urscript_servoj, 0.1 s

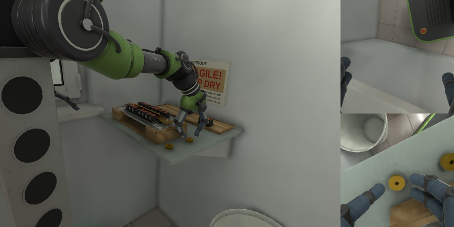R joints 9 -32 116 -27 -54 -133, 292 -293 37, -1 2 -100, -70 71 2, 35, tips 0 -27 146, 12 26 147, -12 26 146. L joints -22 -49 126 0 -97 2, 153 193 52, 32 -11 -94, -88 32 -34, 126, tips 0 75 145, 12 -74 147, -12 -74 147. Torso joints 791. Base. Camera -312 -472 309, 87 37 -31, 41 -91 4
servoj([0.1539, -0.5621, 2.0240, -0.4755, -0.9458, -2.3246]) # right
rq_move(183) # right
set_thumb([0.000, -0.027, 0.146]) # right
set_index([0.012, 0.026, 0.147]) # right
set_middle([-0.012, 0.026, 0.146]) # right
servoj([-0.3873, -0.8522, 2.2012, 0.0077, -1.6966, 0.0368]) # left
rq_move(0) # left
set_thumb([0.000, 0.075, 0.145]) # left
set_index([0.012, -0.074, 0.147]) # left
set_middle([-0.012, -0.074, 0.147]) # left
set_torso([0.791])
set_base([0.000, 0.000, 0.0000])

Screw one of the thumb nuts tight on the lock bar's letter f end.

servoj([0.1469, -0.5459, 1.9572, -0.4972, -0.9031, -2.2861]) # right
rq_move(200) # right
set_thumb([0.000, -0.022, 0.146]) # right
set_index([0.012, 0.021, 0.147]) # right
set_middle([-0.012, 0.021, 0.146]) # right
set_base([0.000, 0.000, 0.0001])
